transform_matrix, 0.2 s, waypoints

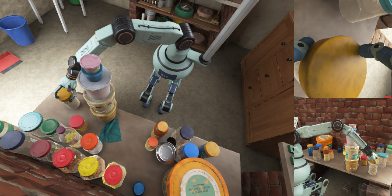R 517 -567 161, 63 -24 -74, 4 -94 33, 75, tips 0 -52 146, 28 17 145, -42 29 146. Base. Camera 765 11 977, -51 -8 -86, -37 92 13
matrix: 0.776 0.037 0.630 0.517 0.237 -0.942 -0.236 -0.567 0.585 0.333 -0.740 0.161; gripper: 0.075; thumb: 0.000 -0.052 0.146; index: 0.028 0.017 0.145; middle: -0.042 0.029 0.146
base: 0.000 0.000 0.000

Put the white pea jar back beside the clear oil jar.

matrix: 0.773 0.046 0.632 0.517 0.244 -0.942 -0.231 -0.566 0.585 0.333 -0.740 0.165; gripper: 0.060; thumb: 0.000 -0.027 0.142; index: 0.006 0.004 0.135; middle: -0.013 0.001 0.136
